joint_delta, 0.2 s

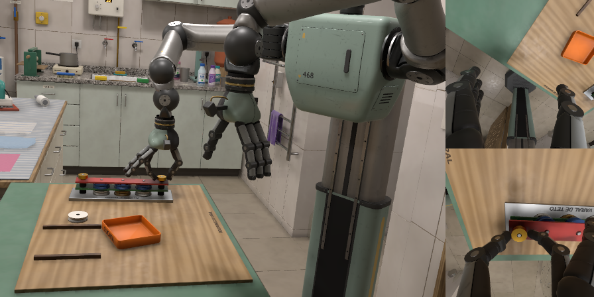R joints 88 76 -110 123 -71 -12 163, 373 -376 81, 0 0 -100, 89 -46 0, 27, tips 0 -24 145, 23 102 129, 0 21 147, -23 103 129. L joints 118 15 -118 95 -68 25 -102, 542 63 263, 0 0 -100, 0 -100 0, 126, tips 0 76 145, 23 -74 147, 0 -74 147, -23 -74 147. Torso joints 866. Base. Camera 1247 709 527, -70 -67 -24, -71 70 9

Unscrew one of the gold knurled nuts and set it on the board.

R515498481502505501263482t500505500i500500500m500494500r500500501 B500500500
